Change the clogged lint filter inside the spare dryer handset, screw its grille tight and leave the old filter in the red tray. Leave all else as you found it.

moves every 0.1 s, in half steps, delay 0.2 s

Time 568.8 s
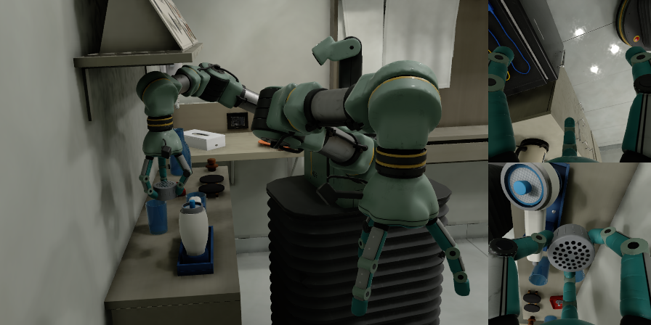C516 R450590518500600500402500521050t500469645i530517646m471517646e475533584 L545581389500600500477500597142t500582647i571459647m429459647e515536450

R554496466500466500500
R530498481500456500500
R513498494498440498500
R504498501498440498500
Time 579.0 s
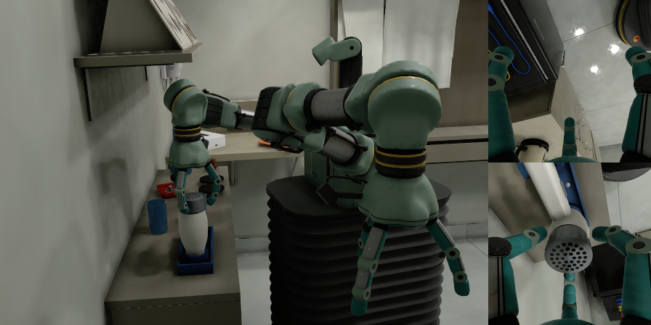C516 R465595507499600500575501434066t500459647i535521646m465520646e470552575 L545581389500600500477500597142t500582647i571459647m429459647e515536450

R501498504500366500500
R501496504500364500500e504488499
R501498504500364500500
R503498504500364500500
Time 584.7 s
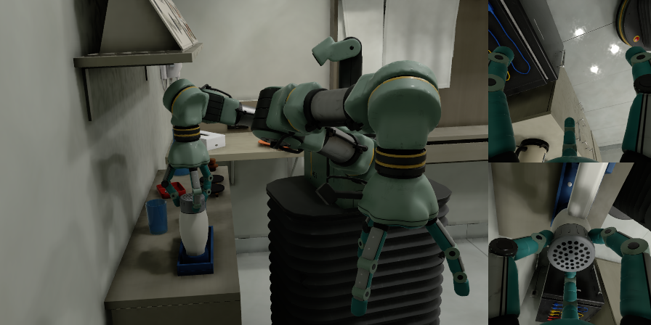C516 R465595506499600500596501472050t500469646i530518646m472518646e471548576 L545581389500600500477500597142t500582647i571459647m429459647e515536451

R502496502500638500500e498524488
R502496502500638500500
R503496504500636500500
R503496504500634500500
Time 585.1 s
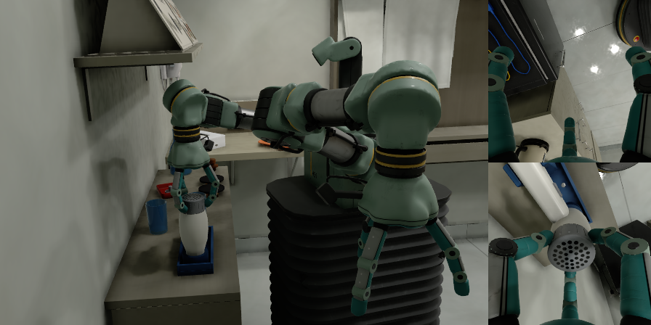C516 R465595506499600500545501411050t500469646i530518646m472518646e470552575 L545581389500600500477500597142t500582647i571459647m429459647e515535451

R503496504500624500500
R502496502500608500500
R502496502500588500500e500522488
R502496502500570500500
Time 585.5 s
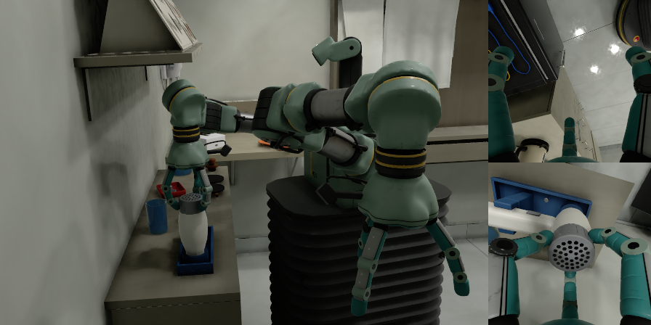C516 R465595507500600501468501405050t500469646i530518646m472518646e470556574 L545581389500600500477500597142t500582647i571459647m429459647e515535450

R505496503500550500500t500530486i459478474
R505496503500534500500
R505494503500526500500i459479475m536475476
R503494504500522500500
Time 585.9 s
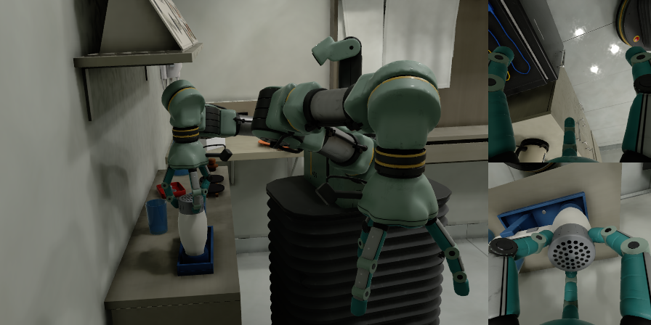C516 R465595506500600500434501425051t500469646i531517646m473519646e469559573 L545581389500600500477500597142t500582647i571459647m429459647e515535450

R503494504500518500500
R503496504500514500500i458481475
R504496501500510500500i457482475m534472476
R504496501500508500500
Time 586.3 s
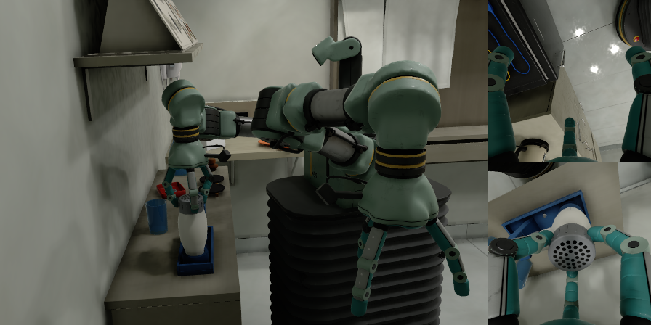C516 R465595506500600500425501433051t500469646i532515646m474520646e469560572 L545581389500600500477500597142t500582647i571459647m429459647e515535450

R502496502500508500500
R503494504500510500500i457482474m534472476
R503494504500510500500
R505494503500510500500
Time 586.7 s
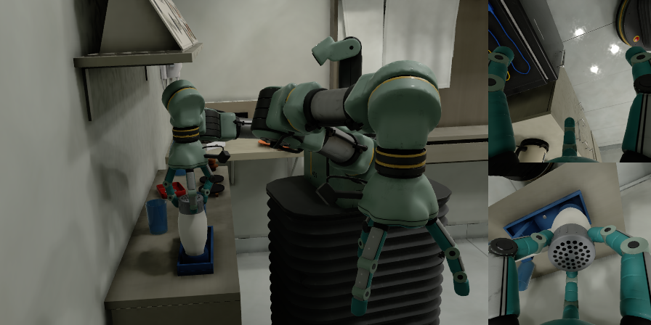C516 R465595506501600500423501437051t500469646i531516646m473520646e469562572 L545581389500600500477500597142t500582647i571459647m429459647e515535450

R505496503500508500500i456483474m534471476
R505496503500510500500
R502496502500510500500
R503498504500500500500i456484474m533469476
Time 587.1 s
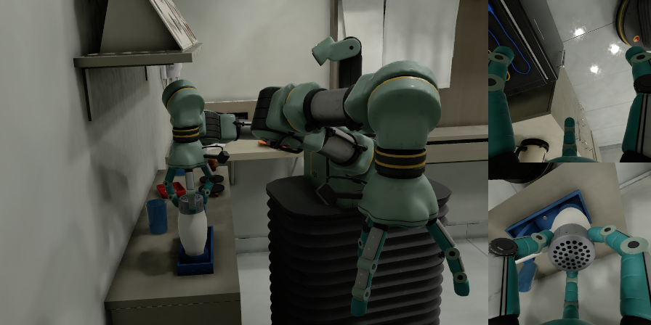C516 R465595506501600500420501440051t500469646i531516646m473520646e469563571 L545581389500600500477500597142t500582647i571459647m429459647e515535450

hold
Rt501530486i455485474
R503496504
hold
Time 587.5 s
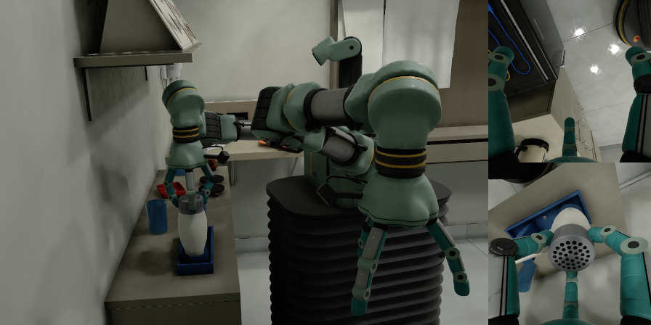C516 R465595506501600500421501439050t500469646i531516646m473520646e469564571 L545581389500600500477500597142t500582647i571459647m429459647e515535450

Rt501524490i462485480m530474481
Rt500510497i484495496m512489496
R503494504t500499500i500500501m500500501
R503488504t500498500i501501500m498501500
R503482504t500497500i502502500m498501500
R502472502t500496500i502502499m497501499
R502466502500500500500t500488500i509507499m490503499
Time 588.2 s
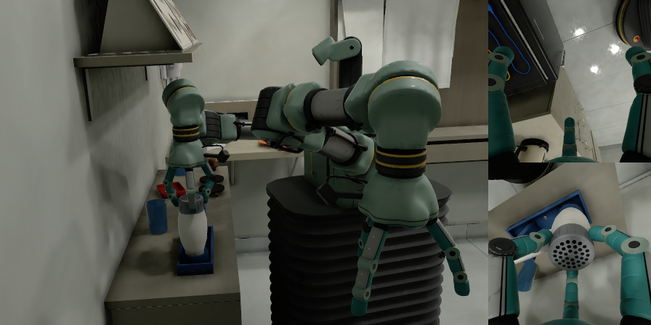C516 R465594507501600500420501440056t500466646i533517647m470522647e469563571 L545581389500600500477500597142t500582647i571459647m429459647e515535450

R509466507500492500500t500480501i516510500m482507500e507466503
R516472512500484500500t500475500i521513500m477510500e503466510
R530480524500472500500t500474500i523514500m475512500e497476519
R545486532500464500500t500472500i524514500m476513500e492488525
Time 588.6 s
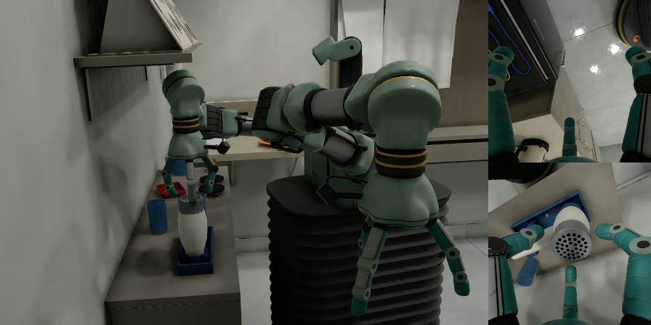C516 R466589507501600501422501438082t500451647i543524647m459526647e470559571 L545581389500600500477500597142t500582647i571459647m429459647e515535451

R558492540498458500500t500478500i517511500m482510500
R567494545498456500500t500488500
R572498548500456500500
R574498548502456500500m499500500
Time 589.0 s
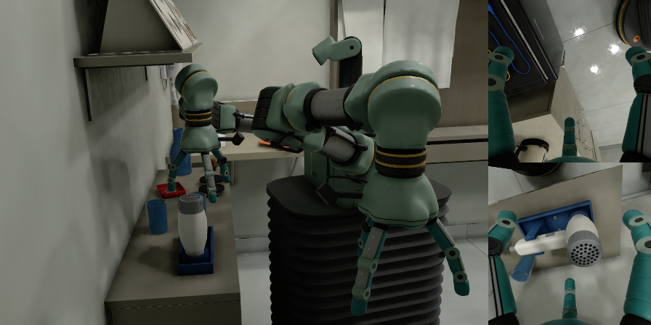C516 R473587512500600500437500422142t500419647i570540647m431541647e469556575 L545581389500600500477500597142t500582647i571459647m429459647e515535450

R574498548502456500500
R576498547500454498500
R574498548500454498500
R572496548500456498500
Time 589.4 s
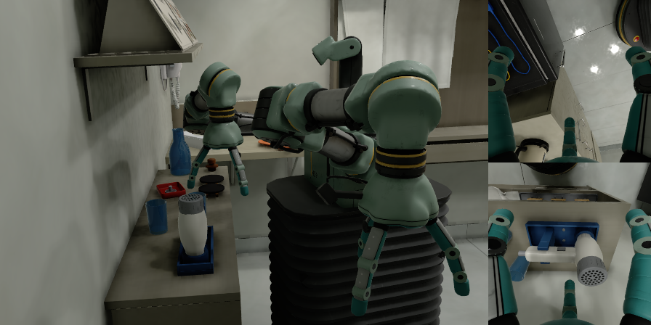C516 R486587520499600500460500408142t500418647i571541647m429541647e467557580 L545581389500600500477500597142t500582647i571459647m429459647e515535450

R565496543502456500500
R558498538502456500500
R545498530502462500500
R533498521500470498500
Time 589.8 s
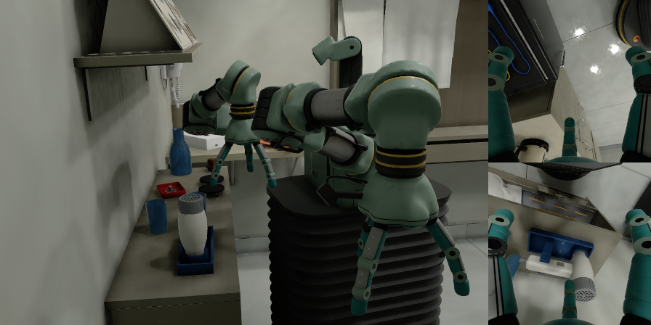C516 R498587527500600500486500401142t500418647i571541647m429541647e466558582 L545581389500600500477500597142t500582647i571459647m429459647e515535450

R518498513500482498500
R509498507
hold
hold
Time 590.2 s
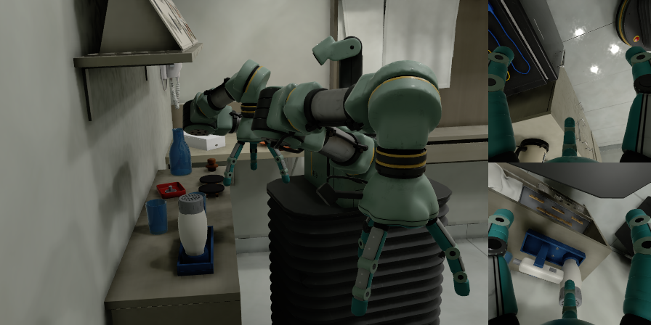C516 R503587531500600500504500400142t500418647i571541647m429541647e466558582 L545581389500600500477500597142t500582647i571459647m429459647e515535450

hold
hold
hold
hold
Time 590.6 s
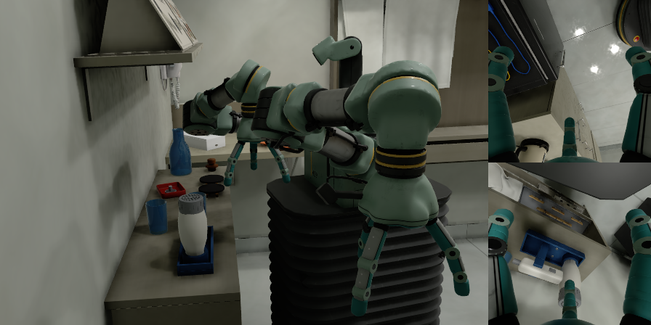C516 R503587531500600500504500400142t500418647i571541647m429541647e466558581 L545581389500600500477500597142t500582647i571459647m429459647e515536450

hold
hold
hold
hold
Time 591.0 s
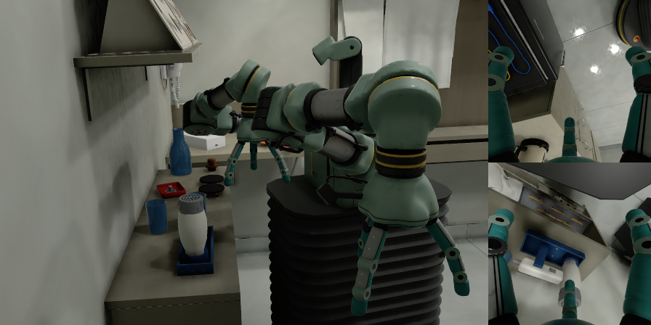C516 R503587531500600500504500400142t500418647i571541647m429541647e466558581 L545581389500600500477500597142t500582647i571459647m429459647e515535450

done
